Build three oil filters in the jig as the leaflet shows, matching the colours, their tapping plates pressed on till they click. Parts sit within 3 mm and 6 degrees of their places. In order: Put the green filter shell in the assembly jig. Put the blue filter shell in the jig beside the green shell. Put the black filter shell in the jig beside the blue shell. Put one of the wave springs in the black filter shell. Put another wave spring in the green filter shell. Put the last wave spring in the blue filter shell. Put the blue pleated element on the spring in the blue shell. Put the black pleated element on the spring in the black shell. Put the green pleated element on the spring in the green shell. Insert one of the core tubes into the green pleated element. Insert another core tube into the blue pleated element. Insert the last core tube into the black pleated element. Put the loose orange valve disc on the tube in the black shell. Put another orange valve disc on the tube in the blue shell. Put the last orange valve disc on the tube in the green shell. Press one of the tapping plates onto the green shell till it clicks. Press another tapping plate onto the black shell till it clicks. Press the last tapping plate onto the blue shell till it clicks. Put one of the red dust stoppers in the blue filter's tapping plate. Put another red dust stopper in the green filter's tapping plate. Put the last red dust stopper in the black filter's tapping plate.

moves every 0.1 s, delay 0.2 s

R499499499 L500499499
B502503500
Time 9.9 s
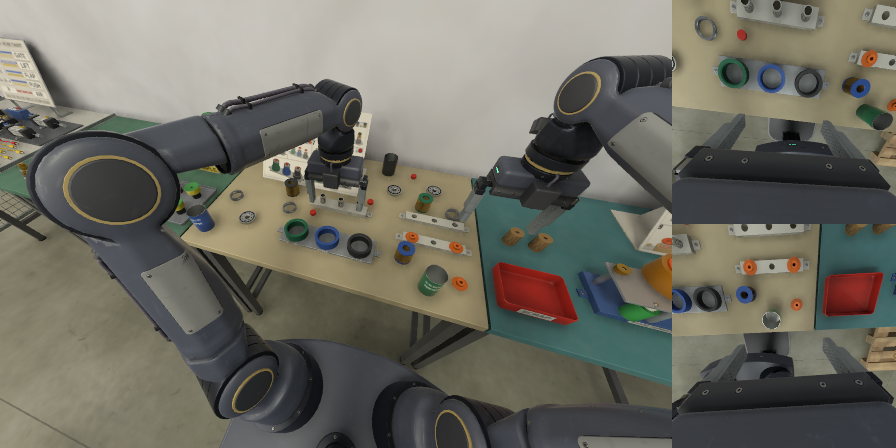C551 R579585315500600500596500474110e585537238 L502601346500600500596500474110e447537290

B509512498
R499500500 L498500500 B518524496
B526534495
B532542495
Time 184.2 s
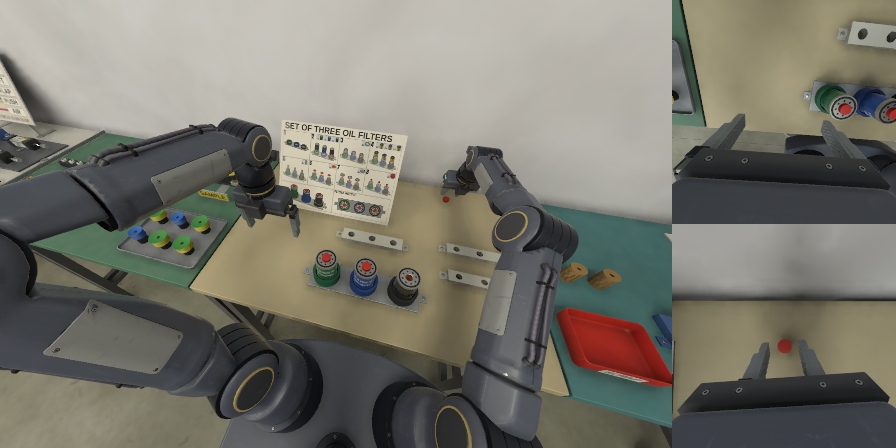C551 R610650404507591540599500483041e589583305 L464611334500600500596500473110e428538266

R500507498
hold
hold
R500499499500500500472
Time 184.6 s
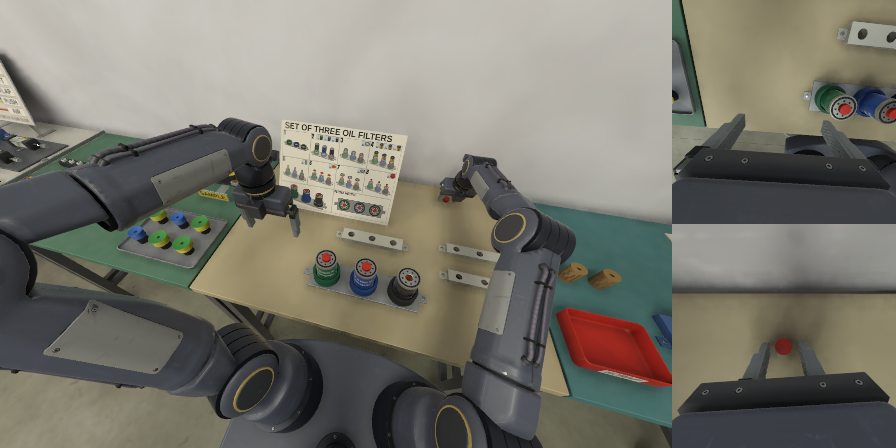C551 R610654404507591540598500483041e590584306 L464611334500600500596500473110e428538265

hold
R499499499
hold
hold
hold
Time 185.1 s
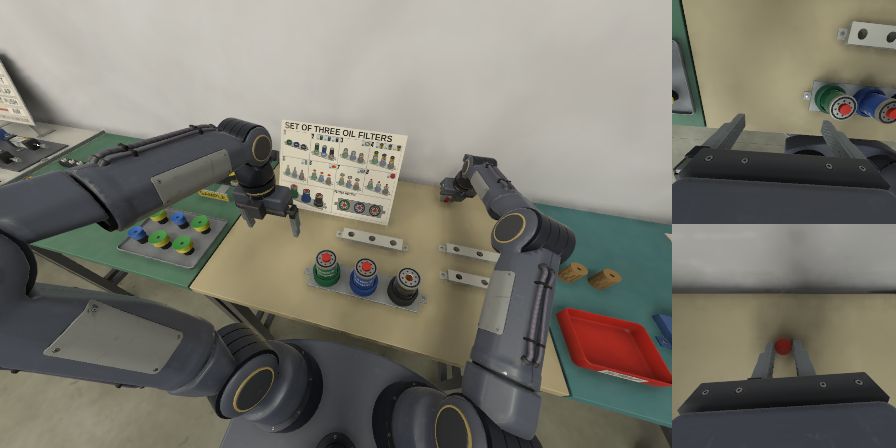C551 R610654404507591540598500483023e589584306 L464611334500600500596500473110e427538265

R500497499
R498487496
R494475491
R486469478
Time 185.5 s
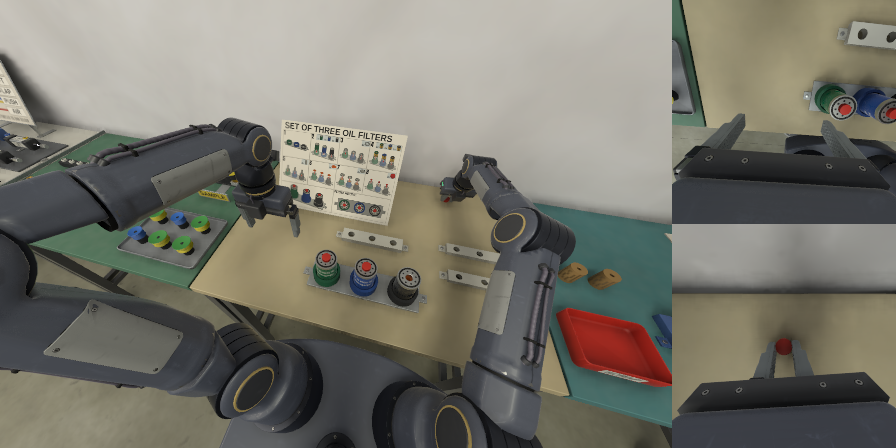C551 R610651403507591540599500483022e589583305 L464611334500600500596500473110e427538265

R478471464e501453468
R473477456e499452463
R471482453
R470487453
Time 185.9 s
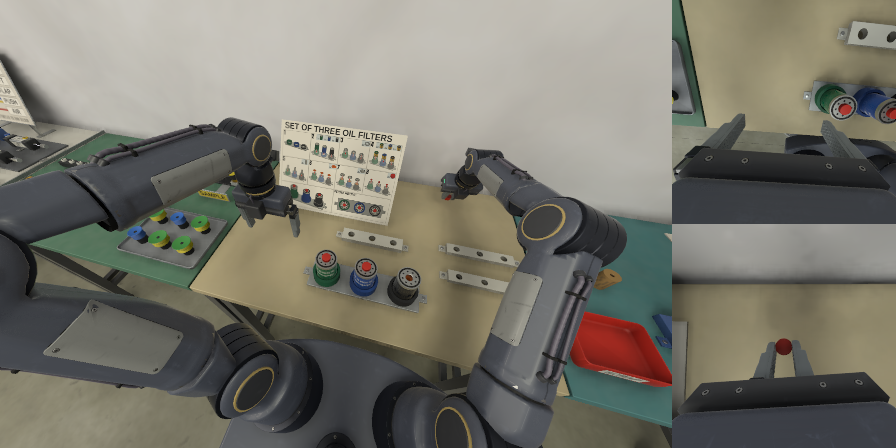C551 R600640389508591541598500483022e589564293 L464611334500600500596500473110e427538266

R470489453 L500500499
R469489452
R470488453
R470489453
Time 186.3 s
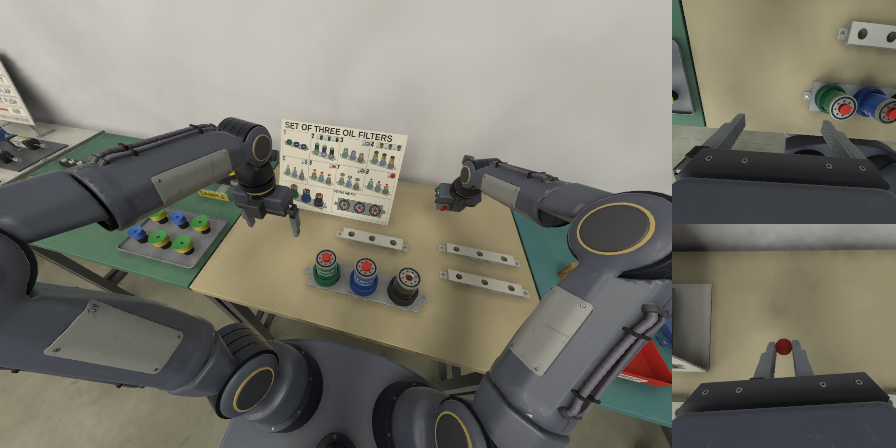C551 R587636369508591541598500483022e585549277 L464611334500600500596500473110e428538266

R470489453
R469489452
R470489453
R470489452
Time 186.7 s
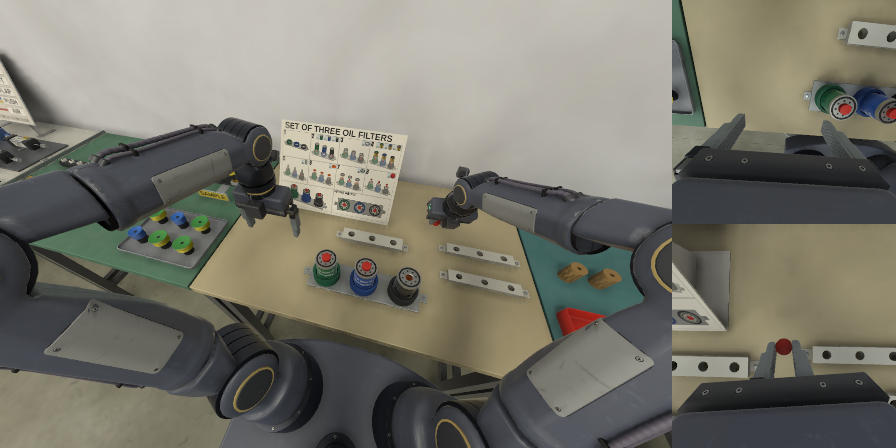C551 R574631350507591541599500483022e580540261 L464611334500600500596500473110e428538266

R470489453
R470489454
R470489454
R470489454
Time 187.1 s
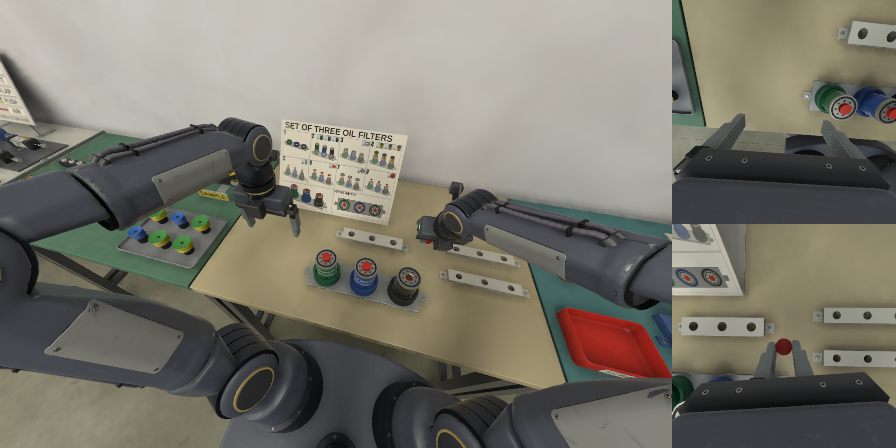C551 R563627333507591541598500483022e580536244 L464611334500600500596500473110e428538266

R470491454
R475496462
R481500471
R490501484
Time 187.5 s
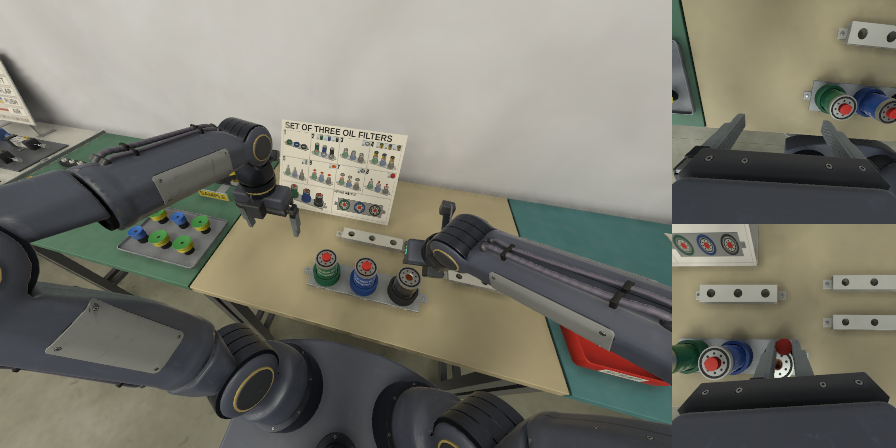C551 R551624315508591541598500483022e583536231 L464611334500600500596500473110e428538266

hold
hold
hold
hold
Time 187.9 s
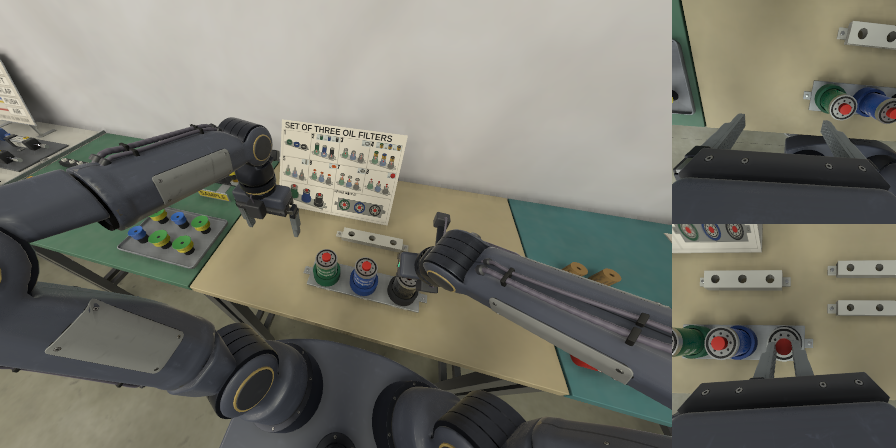C551 R549624311507591540598500483022e583537229 L464611334500600500596500473110e428538266

hold
hold
R501500500
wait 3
R499507500
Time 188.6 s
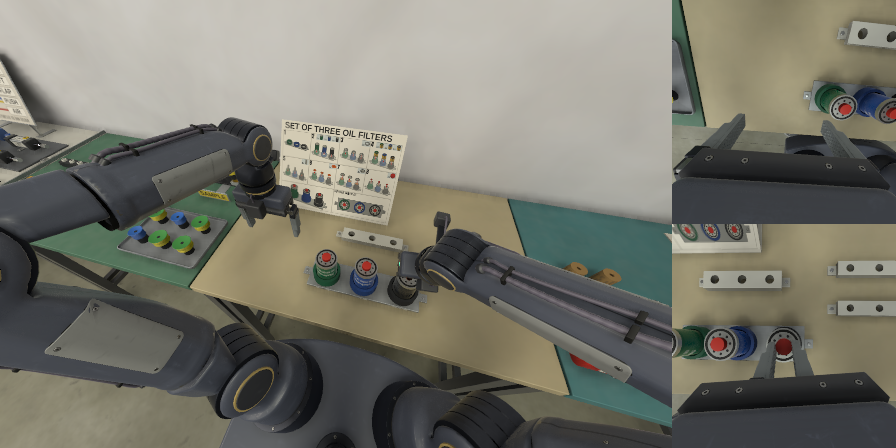C551 R549625311507591540598500483022e583537229 L464611334500600500596500473110e428538266

R498514500
R499514500
R500510500
R500507499
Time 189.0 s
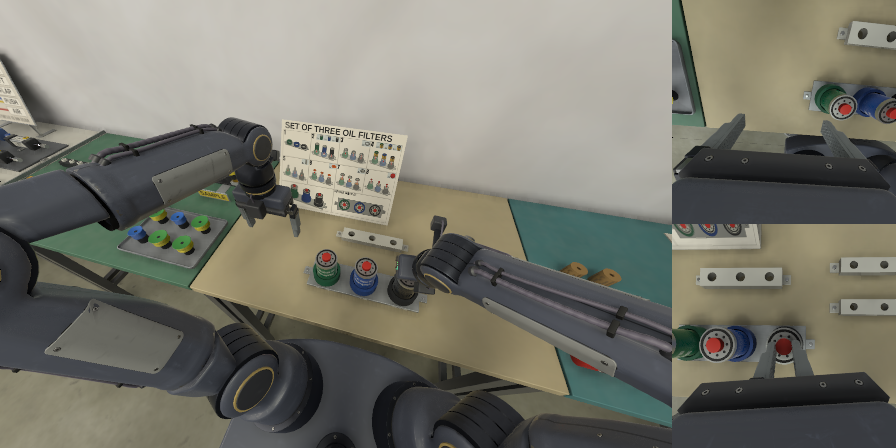C551 R548629312507591540598500483022e582536232 L464611334500600500596500473110e428538266

R500505499
R500505499
R500503500
R500504500
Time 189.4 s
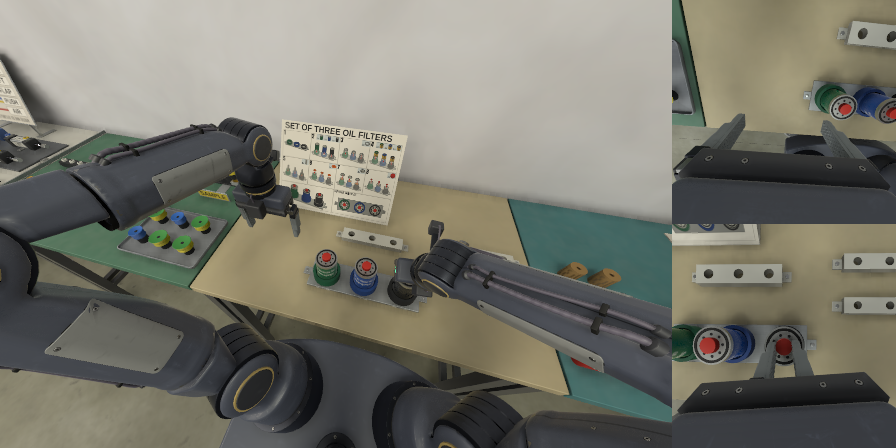C551 R548631312507591540599500483022e582536233 L464611334500600500596500473110e428538266

hold
hold
R500501500
R500499500500500500514
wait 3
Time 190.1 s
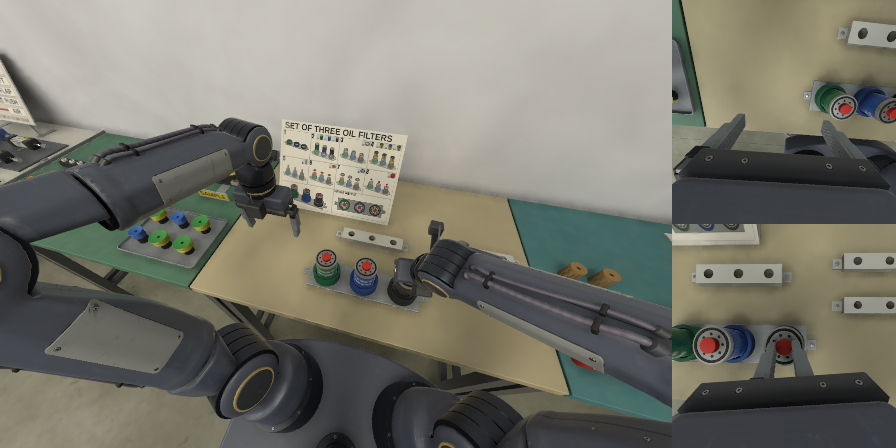C551 R548631312507591540599500483029e582536233 L464611334500600500596500473110e428538266

R501498499
R502491499
R504483498499500500500
R514477494496500501500
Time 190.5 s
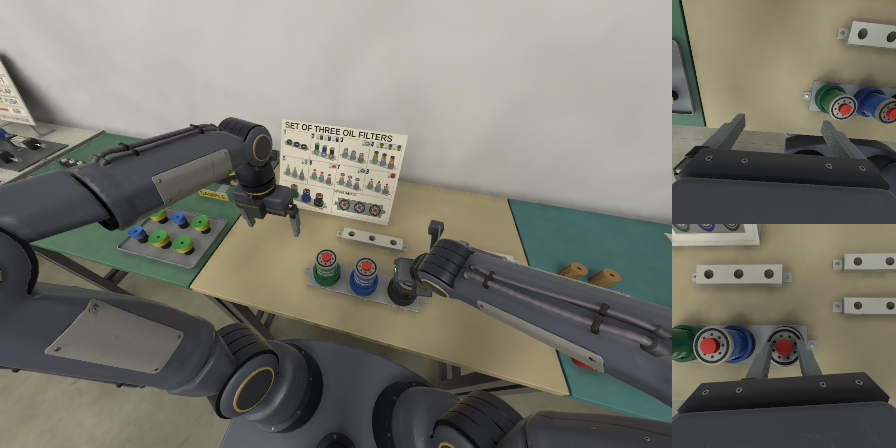C551 R549630312507591540598500483036e582536232 L464611334500600500596500473110e428538266

R525475491492500502540
R534476487488500502540
R536479486485500502540
R536480485483500503540
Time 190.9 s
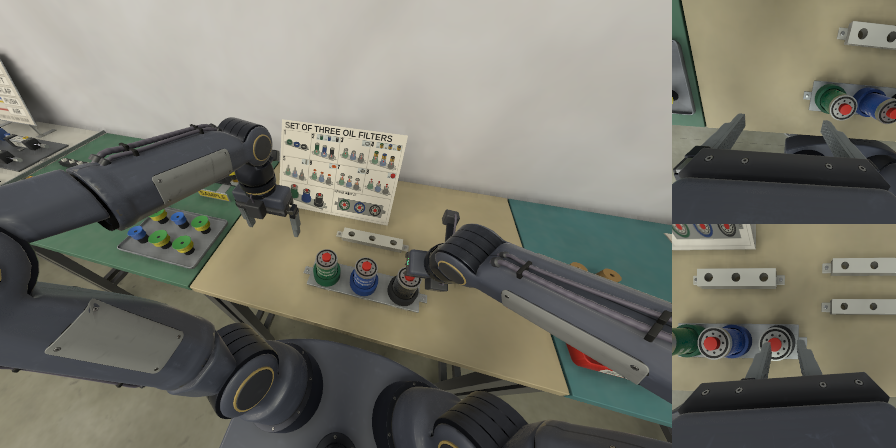C551 R556621309505594533599500483037e585538223 L464611334500600500596500473110e428538266

R535481485482500503540
R528485488484500502537
R521489491486500501500
R511494494492500501500
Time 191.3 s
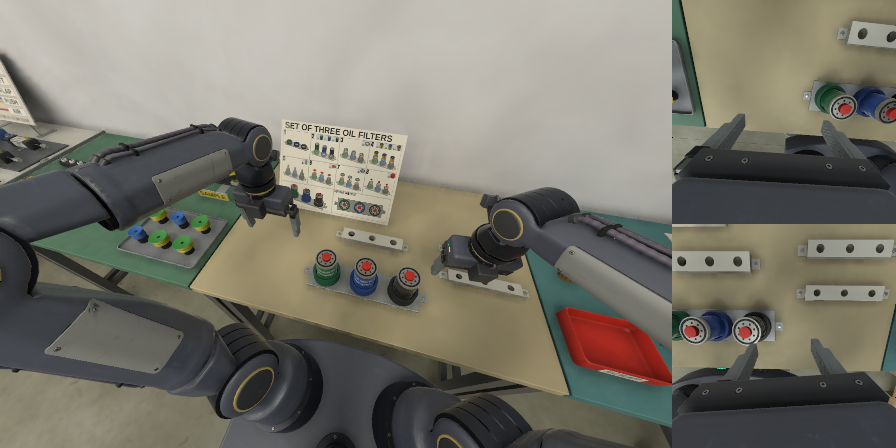C551 R571612303500600508599501483090e585538223 L464611334500600500596500473110e428538266

R503498497497500500500
hold
hold
hold
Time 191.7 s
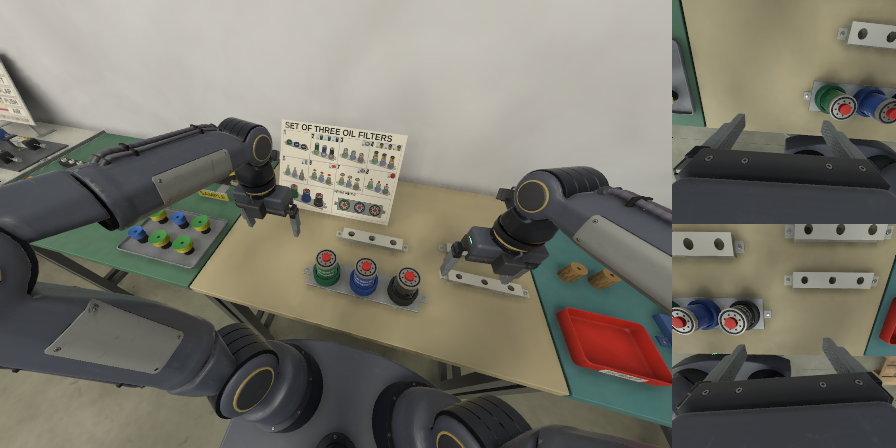C551 R574611301500600500599500483110e584537225 L464611334500600500596500473110e428538266

hold
R489502503500501500493
R476505507500502500486
R463508511
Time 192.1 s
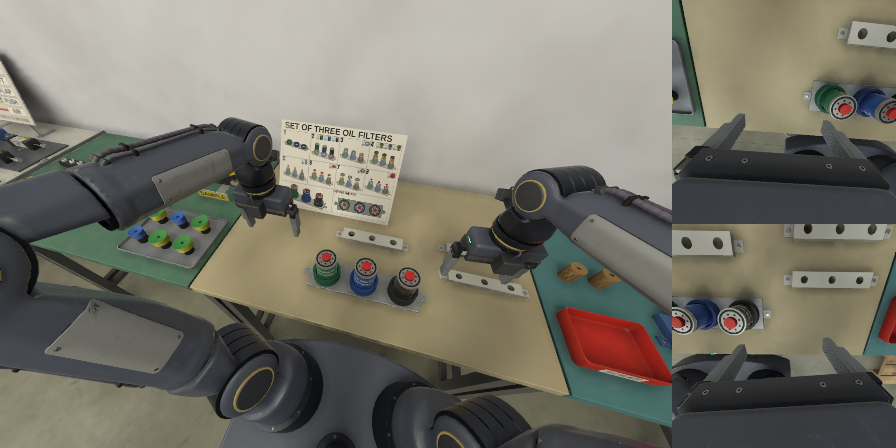C551 R571611303500600500598500482110e584537226 L464611334500600500596500473110e428538266

R455509513500502500484
R450510515500502500500
R449510516501503500493
R450511515
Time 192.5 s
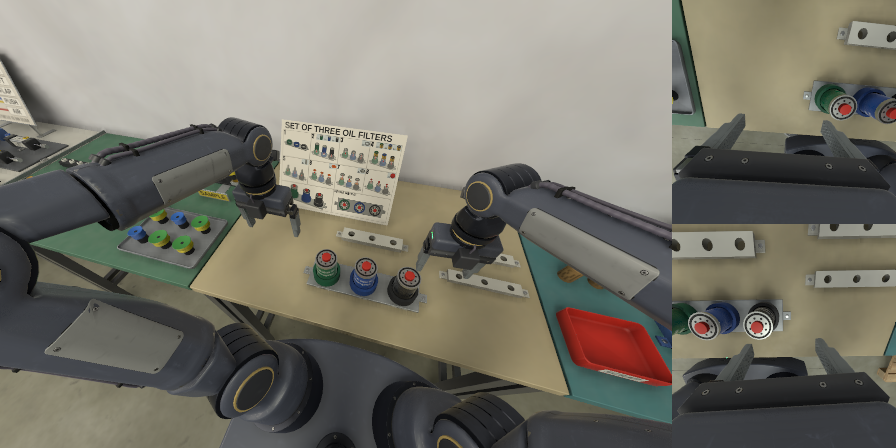C551 R552616309500600500598499479083e581536237 L464611334500600500596500473110e428538266

R450511515500502501496
R451512515500503501500
R453513514
R462515511501502500500
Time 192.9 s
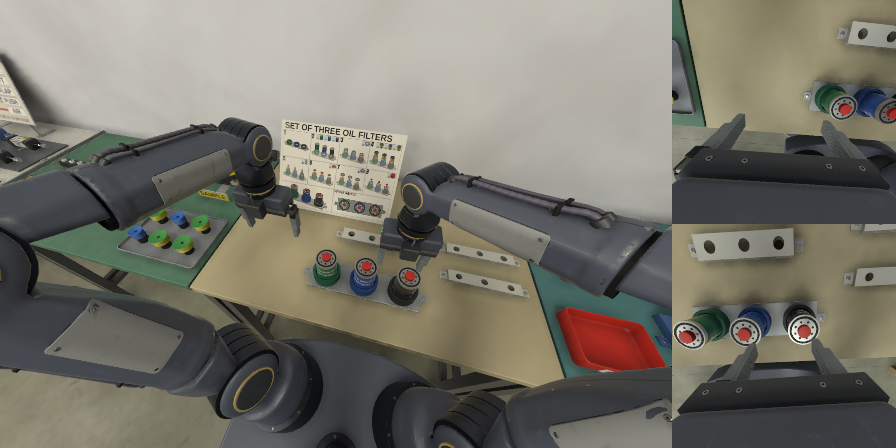C551 R531621316500600500597500475078e572535252 L464611334500600500596500473110e428538266

R474516507
R488519503501501501500
R496522500
R501520499
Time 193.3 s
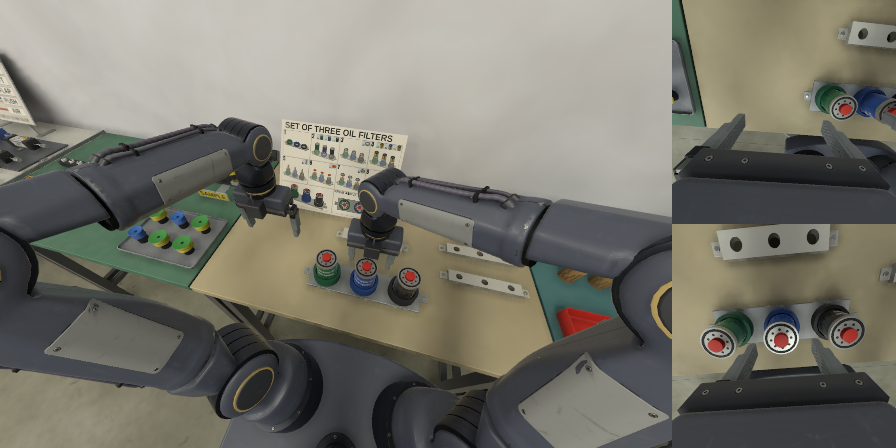C551 R522628319500600500596500474078e565536262 L464611334500600500596500473110e428538266

R501514499
R501506498500500500500
hold
hold
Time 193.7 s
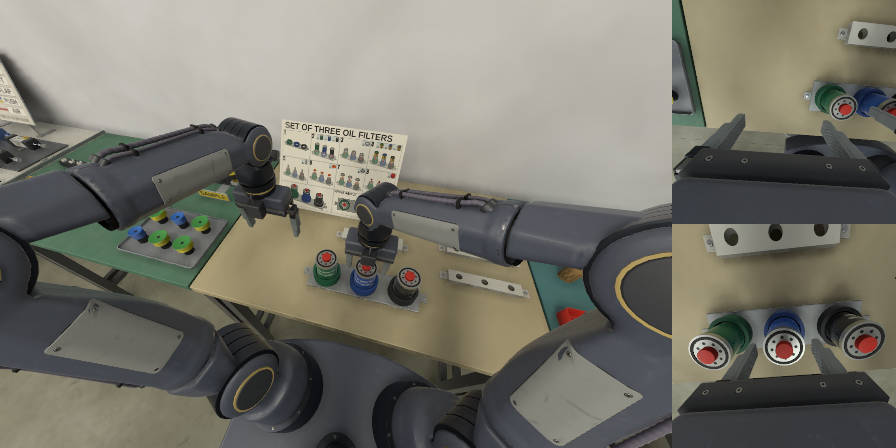C551 R522634318500600500596500474078e564537264 L464611334500600500596500473110e428538266

R500499499500500500470
hold
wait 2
R501500499
hold
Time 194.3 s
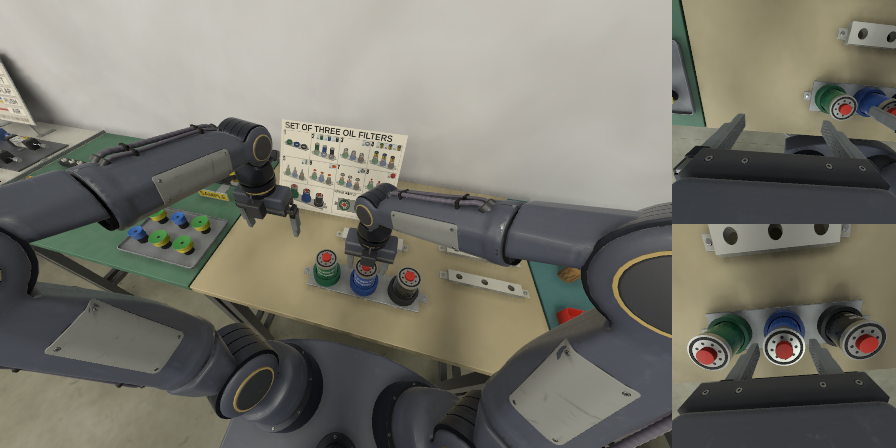C551 R522634318500600500596500474059e564537264 L464611334500600500596500473110e428538266

R501499499
R501498499
R500497499
R500495499
hold
